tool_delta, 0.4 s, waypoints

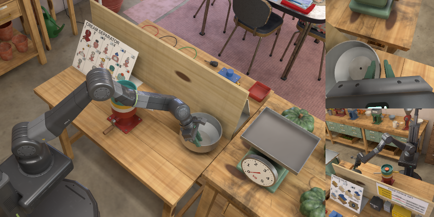R 247 1284 885, 49 86 -16, -30 0 -95, 24. Base. Camera 1423, 4 76 64, 100 -6 0

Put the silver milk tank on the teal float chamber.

R472500546 B500500500
